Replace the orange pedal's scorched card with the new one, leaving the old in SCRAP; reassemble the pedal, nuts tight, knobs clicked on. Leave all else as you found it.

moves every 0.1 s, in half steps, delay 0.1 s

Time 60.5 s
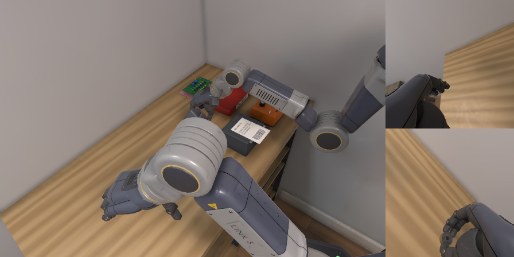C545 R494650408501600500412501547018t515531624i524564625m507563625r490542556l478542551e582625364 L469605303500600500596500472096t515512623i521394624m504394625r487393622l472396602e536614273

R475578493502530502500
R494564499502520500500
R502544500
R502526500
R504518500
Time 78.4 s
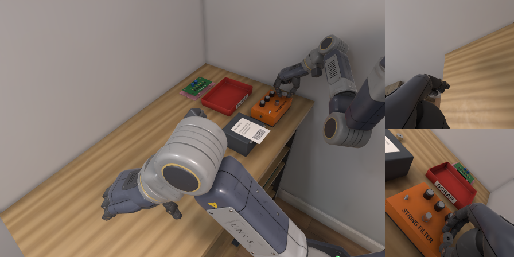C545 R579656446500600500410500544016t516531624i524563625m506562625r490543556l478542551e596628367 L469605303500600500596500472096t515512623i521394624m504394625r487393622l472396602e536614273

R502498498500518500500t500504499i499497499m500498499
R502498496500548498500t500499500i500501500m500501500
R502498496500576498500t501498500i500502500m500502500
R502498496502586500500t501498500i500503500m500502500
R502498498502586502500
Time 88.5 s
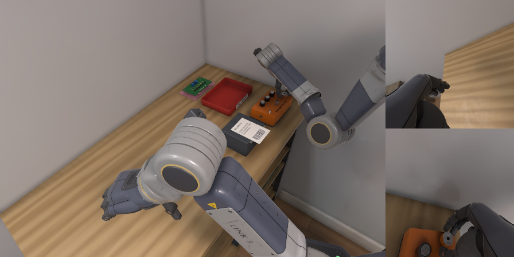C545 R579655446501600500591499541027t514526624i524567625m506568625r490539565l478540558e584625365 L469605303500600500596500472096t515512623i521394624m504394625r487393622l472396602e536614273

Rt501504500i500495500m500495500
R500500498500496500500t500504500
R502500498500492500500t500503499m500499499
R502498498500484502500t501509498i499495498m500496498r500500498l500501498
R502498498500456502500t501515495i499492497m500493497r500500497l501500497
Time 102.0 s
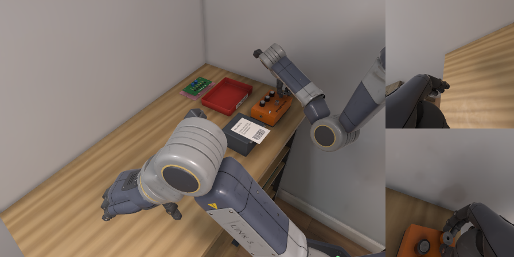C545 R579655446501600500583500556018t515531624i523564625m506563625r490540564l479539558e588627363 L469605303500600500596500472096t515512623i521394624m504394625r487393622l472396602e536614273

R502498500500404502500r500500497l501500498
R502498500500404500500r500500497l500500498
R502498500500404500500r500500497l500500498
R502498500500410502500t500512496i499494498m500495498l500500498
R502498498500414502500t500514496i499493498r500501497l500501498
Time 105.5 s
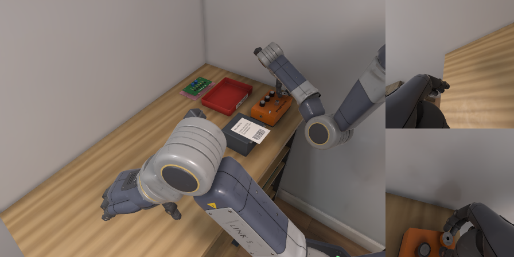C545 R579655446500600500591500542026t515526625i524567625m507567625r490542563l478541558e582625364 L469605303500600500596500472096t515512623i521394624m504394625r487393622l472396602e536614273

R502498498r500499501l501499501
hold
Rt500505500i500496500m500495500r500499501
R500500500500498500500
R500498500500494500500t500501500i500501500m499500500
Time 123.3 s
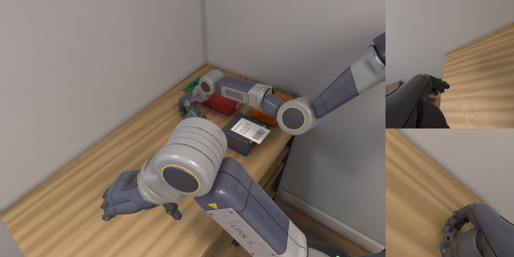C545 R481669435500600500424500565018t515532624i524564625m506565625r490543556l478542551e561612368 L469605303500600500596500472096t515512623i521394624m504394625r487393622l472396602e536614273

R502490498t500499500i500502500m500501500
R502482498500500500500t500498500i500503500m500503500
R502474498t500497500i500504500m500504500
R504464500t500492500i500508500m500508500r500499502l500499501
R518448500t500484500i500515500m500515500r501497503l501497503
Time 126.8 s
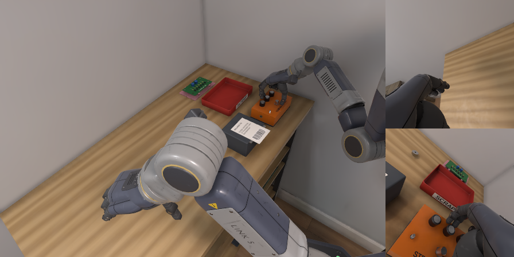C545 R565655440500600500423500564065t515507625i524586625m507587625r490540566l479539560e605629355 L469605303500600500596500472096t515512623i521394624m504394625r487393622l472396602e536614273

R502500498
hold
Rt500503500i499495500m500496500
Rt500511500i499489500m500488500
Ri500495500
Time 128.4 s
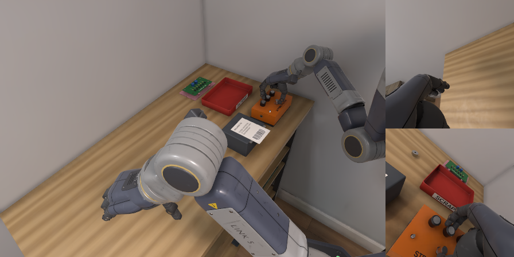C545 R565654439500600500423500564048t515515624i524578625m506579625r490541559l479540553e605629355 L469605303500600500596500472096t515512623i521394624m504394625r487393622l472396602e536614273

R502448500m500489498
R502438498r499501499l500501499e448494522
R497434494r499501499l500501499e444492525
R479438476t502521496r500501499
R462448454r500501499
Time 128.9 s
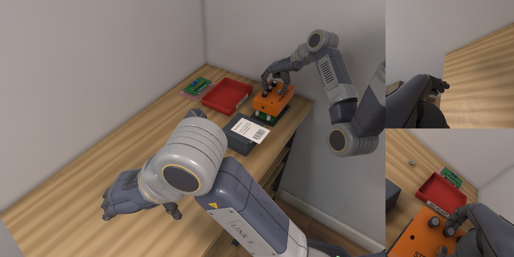C545 R565641439500600500423500564048t515515624i524577625m506579625r490542557l478541551e595629360 L469605303500600500596500472096t515512623i521394624m504394625r487393622l472396602e536614273

R446468434
R439484423
R434492419
R432496419
R433498421
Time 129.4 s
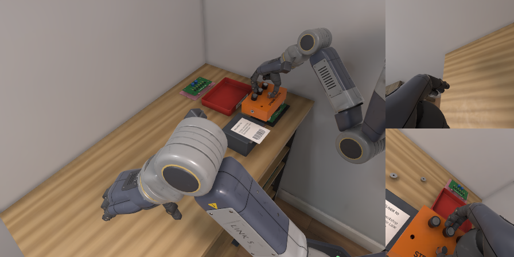C545 R550634422500600500423500564048t515515624i525577625m506579625r490543556l478542551e603629355 L470605303500600500596500472096t515512623i521394624m504394625r487393622l472396602e536614273

R433498421
R432498419i498489498
R432498419
R434496419
R434496419
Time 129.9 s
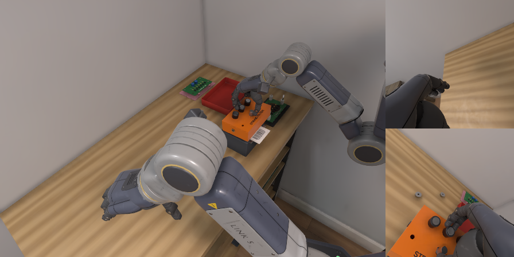C545 R531634401500600500423500564048t515515624i524577625m506579625r490543556l478542551e606630355 L469605303500600500596500472096t515512623i521394624m504394625r487393622l472396602e536614273

R435498421
R433498421m500489497
R433502421
R437510423
R444534432
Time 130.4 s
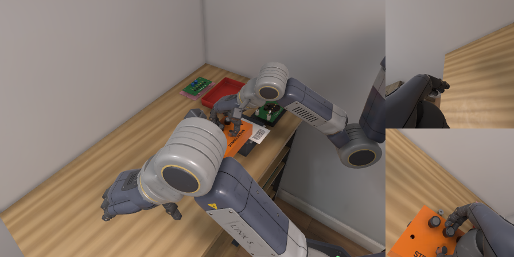C545 R512634379500600500423500564048t515515624i524577625m506578625r490543556l478542551e595628352 L469605303500600500596500472096t515512623i521394624m504394625r487393622l472396602e536614273

R453558443t501521496
R472574463
R488576483
R500562496
R502540500
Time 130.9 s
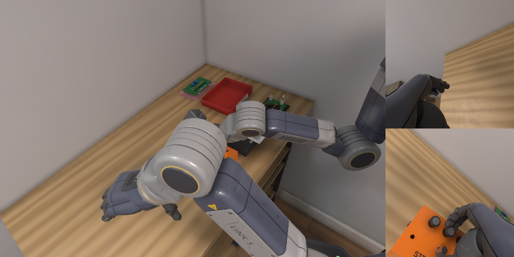C545 R501651366500600500423500564048t515515624i524577625m506578625r490543556l478542551e595628351 L469605303500600500596500472096t515512623i521394624m504394625r487393622l472396602e536614273

R502524500500502500500
R504514500
R504506500
hold
R502500502
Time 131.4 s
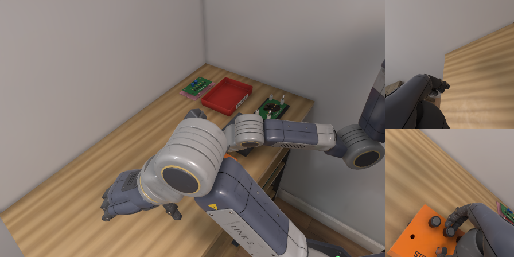C545 R501658366500600500424500564048t515515624i524577625m506578625r490543556l478542551e597629352 L469605303500600500596500472096t515512623i521394624m504394625r487393622l472396602e536614273

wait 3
R502502502
Rm501490498
hold
hold
Rt501511499i499495500m500495499
R502500500t500501500i500499500m499500500
R502490500t500499500i500501500m500501500
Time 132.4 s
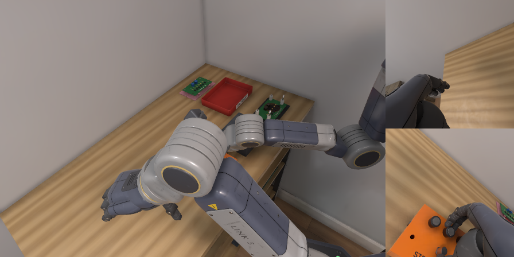C545 R501658366500600501424499564049t515514625i524577625m506578625r490543556l478542551e597629352 L469605303500600500596500472096t515512623i521394624m504394625r487393622l472396602e536614273

R502482500t500498500i500503500m500503500
R500474500t500497500i500504500m500504500
R502474500t500495500i500506500m500505500r500499502l500499501
R502484500t500496500r500497503l501497503
Rt500498500i499503500r500498506l501498505
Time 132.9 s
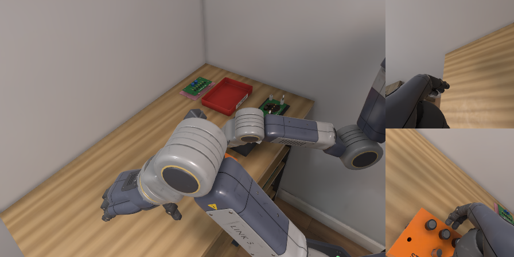C545 R501653366500600500424500564060t515509625i524583625m506584625r490542557l478541551e595628352 L469605303500600500596500472096t515512623i521394624m504394625r487393622l472396602e536614273

Rr500499504
Rl500500502
R504496500t500504500i500496500m500496500r500500505l500500504
R511482507t500511500i500488500m500488500
R522468520t500511500i500488500m500488500
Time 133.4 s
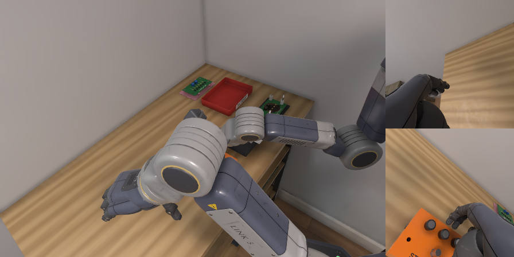C545 R501652366501600500423500564057t515510625i524582625m506582625r490540564l478539558e595628352 L469605303500600500596500472096t515512623i521394624m504394625r487393622l472396602e536614273

R543470541t500511500i500488500m500488500
R561478559t500510500i500495500m500495500
R572488568t500505500i500495500m500495500
R575496570t500504500i500497500m500497500
R575500572t500504499
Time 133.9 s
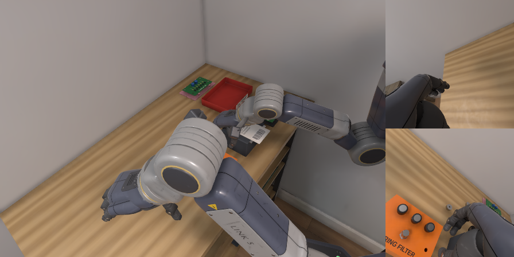C545 R515646380500600500423500564028t515525625i524568625m506568625r490540566l478539559e604629355 L469605303500600500596500472096t515512623i521394624m504394625r487393622l472396602e536614273

R573500570t501516496i499493498m500494498r500500498l501500498
R573498570500498502500t500505499i500497500m500498500r500500499l501500500
R575498570t500497501i500501501m500501501r500500501
R575500570500500500500i501503501r500500501l500500501
R573500570e534494496
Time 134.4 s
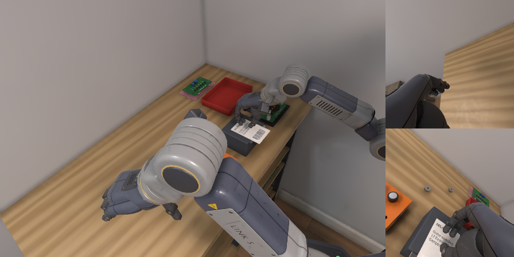C545 R535646400499600500423499564020t515530624i523565626m506565625r490540566l479539559e620629357 L469605303500600500596500472096t515512623i521394624m504394625r487393622l472396602e536614273

R573500570
R572502568
R572506568
R568512563500500500500
R549522545
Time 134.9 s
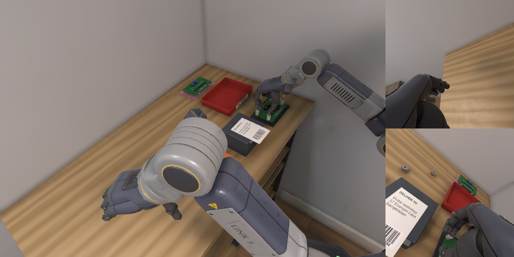C545 R555648419500600500423500564023t515528624i524565626m506566626r490540566l479539559e626627354 L469605303500600500596500472096t515512623i521394624m504394625r487393622l472396602e536614273

R529526527
R516516512
hold
R502500498
hold
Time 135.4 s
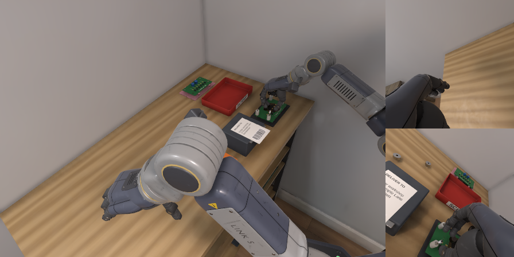C545 R561652425499600500423500564023t515528624i524565626m506566626r490540566l479539559e627627353 L469605303500600500596500472096t515512623i521394624m504394625r487393622l472396602e536614273

hold
hold
hold
R500498496
hold
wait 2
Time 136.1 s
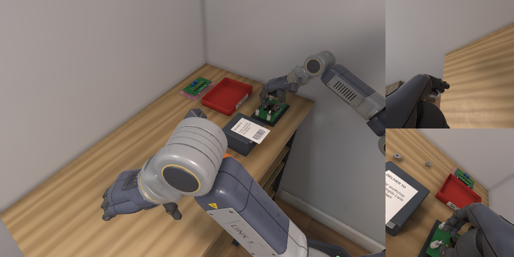C545 R560652424500600500423500564023t515528624i524565626m506566626r490540566l479539559e627627353 L469605303500600500596500472096t515512623i521394624m504394625r487393622l472396602e536614273

R504506500
R504516500
R504530500
R504542500
R502540500
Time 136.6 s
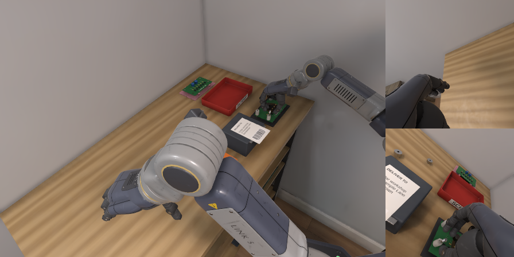C545 R561657424500600500423500564023t515528624i524565626m506566626r490540566l479539559e629626352 L469605303500600500596500472096t515512623i521394624m504394625r487393622l472396602e536614273

R502534500
R502524498
R502516498
R500508498
hold
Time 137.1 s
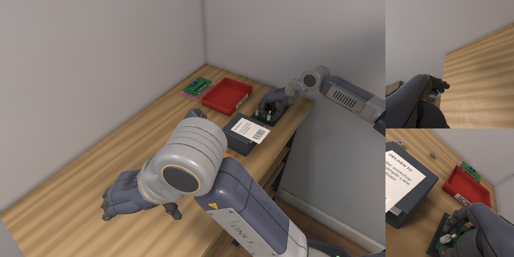C545 R561664424500600500423500564023t515528624i524565626m506566626r490540566l479539559e633625352 L469605303500600500596500472096t515512623i521394624m504394625r487393622l472396602e536614273

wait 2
Rt500506500i500494500m500495500
hold
Rt500506500i500494500m500494500
Rt500505500i500494500m500494500
Rt500505500i500494500m500494500
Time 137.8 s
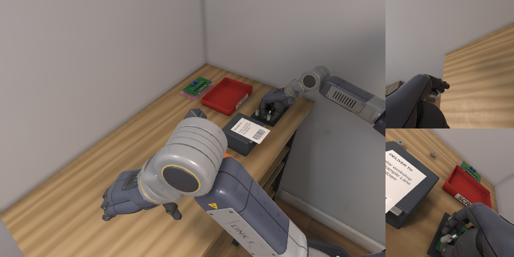C545 R561665424500600500423500564012t515534625i524560626m506561626r490540566l479539559e633625352 L469605303500600500596500472096t515512623i521394624m504394625r487393622l472396602e536614273

Rt499500500i499493500m500499500
Rt500504499i499498499m500498499
Rt501509497i499497498m500496498r500500498l500500499
Rt501510497m500495498r500500497l501500497
R502496500r500500497
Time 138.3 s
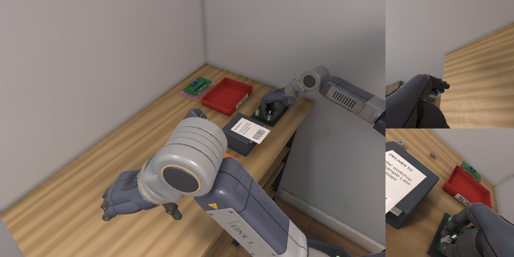C545 R560665424500600500423500564006t515535625i524555626m506558626r490540566l479539559e633625352 L469605303500600500596500472096t515512623i521394624m504394625r487393622l472396602e536614273

R502488500t500509497i499496498m500494497r500500497l501501497
R502478498r500500497
R502466498r500500497l500500498
R502456500r500500497l500500498
R502448500t500510497l500500498
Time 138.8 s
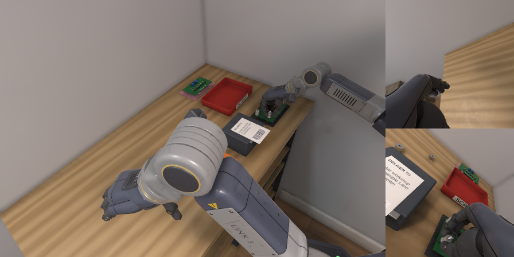C545 R561660424499600500423500564005t516536624i524555625m507557625r490540561l479540555e632626352 L469605303500600500596500472096t515512623i521394624m504394625r487393622l472396602e536614273

R496444498i499495499r500501497l500501498
R471448497l500501498
R441456499
R417474499500500498500t500511497r499501499l500501499
R403490499m499494498
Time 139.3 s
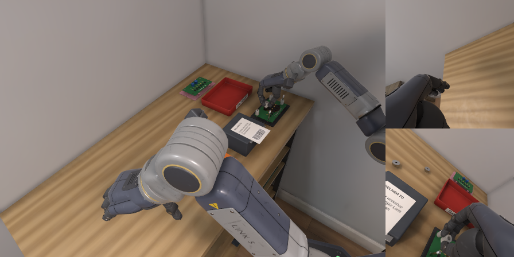C545 R554647425499600500423499564005t516536624i524555626m507557626r490541557l478541552e616629354 L470605303500600500596500472096t515512623i521394624m504394625r487393622l472396602e536614273

R397498500m499494497r500501499
R397500500r500502499e405486497
R399502500t500512496i498494498m500493497e411482494
R399502500
R399504500
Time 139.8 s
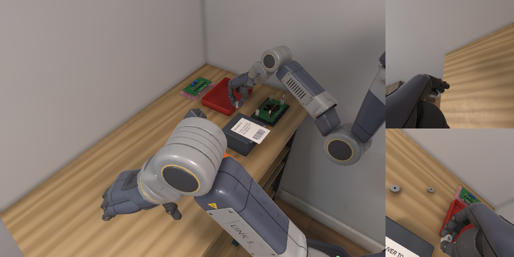C545 R526646425501600499423501564004t516537624i524555626m506557625r490543556l478542551e589627354 L469605303500600500596500472096t515512623i521394624m504394625r487393622l472396602e536614273

R401510499502502502500
R409532500
R424552501
R450570500
R476576499
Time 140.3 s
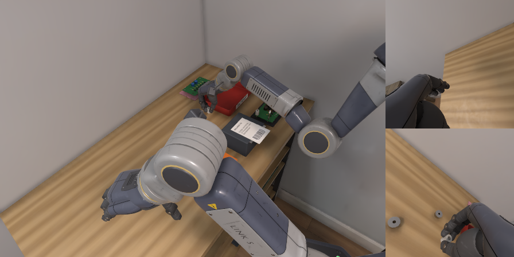C545 R500653425501600500423501564004t516537624i524555626m506557626r490543556l478542551e572621355 L469605303500600500596500472096t515512623i521394624m504394625r487393622l472396602e536614273

R494564499
R504544500
R506528499
R504518500
R502508500
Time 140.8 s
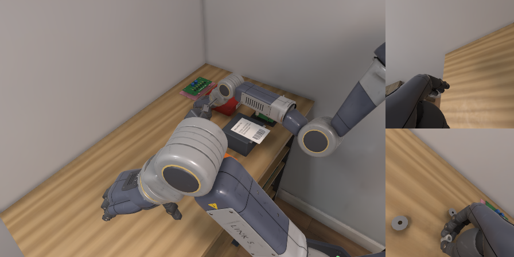C545 R496668425500600500423500564004t516537624i524555626m506557626r490543556l478542551e574621356 L470605303500600500596500472096t515512623i521394624m504394625r487393622l472396602e536614273

hold
hold
Rt500509497i499496498m500495497
R502498500500502500500t500503499i500499499m500498499
Rt500499500i500501500m500501500
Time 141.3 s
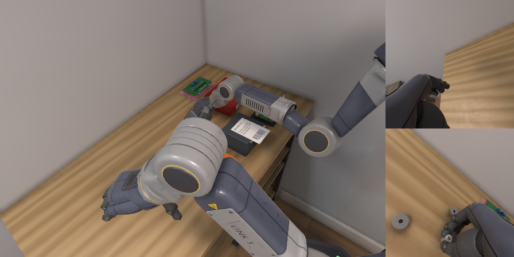C545 R496669426500600500424500565005t516536624i524555625m506557625r490543556l478542551e574621356 L469605303500600500596500472096t515512623i521394624m504394625r487393622l472396602e536614273

R502496498500500500500t500498500i500502500m500502500
R502490498t500497500i500503500m500503500
R502480498t500496500i500504500m500504500
R502468500t500493500i500509500m500508500r500498504l500500503
R502458500t500495500m500505500r500499503l500499503e485492496
